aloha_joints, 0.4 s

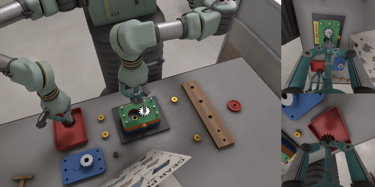R joints 106 64 -116 121 -117 91 -2, 403 -332 100, 0 1 -100, -87 -49 0, 8, tips 0 -13 146, 10 6 146, -10 6 145. L joints 94 3 -84 91 -126 119 82, 449 -71 189, 0 1 -100, 83 56 1, 8, tips 0 13 145, 10 -6 145, -10 -6 145. Torso joints 321. Base. Camera 864 -162 763, -57 15 -80, 31 95 -5
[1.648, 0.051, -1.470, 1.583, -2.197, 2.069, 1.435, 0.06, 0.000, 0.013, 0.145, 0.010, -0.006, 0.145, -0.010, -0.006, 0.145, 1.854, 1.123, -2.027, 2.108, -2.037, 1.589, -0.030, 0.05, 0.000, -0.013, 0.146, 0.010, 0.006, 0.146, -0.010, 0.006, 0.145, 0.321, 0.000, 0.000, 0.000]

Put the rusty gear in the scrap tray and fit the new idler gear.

[1.514, 0.012, -1.523, 1.558, -2.280, 1.971, 1.498, 0.00, 0.000, -0.002, 0.136, -0.008, 0.005, 0.132, 0.008, 0.004, 0.133, 1.840, 1.162, -2.044, 2.099, -2.065, 1.577, -0.065, 0.00, 0.000, 0.004, 0.136, -0.009, -0.008, 0.132, 0.010, -0.006, 0.132, 0.323, 0.000, 0.000, 0.000]
